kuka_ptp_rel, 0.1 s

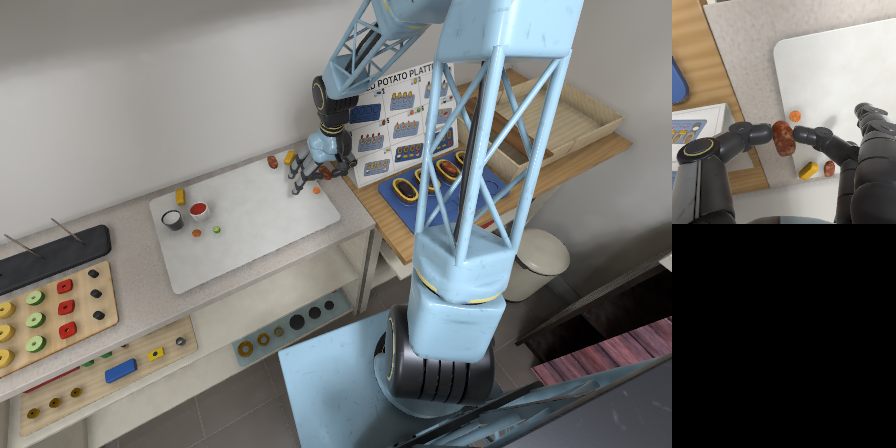R joints 26 24 25 121 -10 34 -80, 618 -20 90, 7 7 -100, 6 99 8, 23, tips 0 -26 158, 30 100 174, 0 20 160, -30 99 174. Torso joints 481. Camera 8 178 761, 54 -20 -82, -35 -94 0

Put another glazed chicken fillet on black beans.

PTP_REL {A1 2.82, A2 -0.13, A3 0.31, A4 0.18, A5 0.24, A6 0.13, A7 -3.58}
GRIP(7.9)
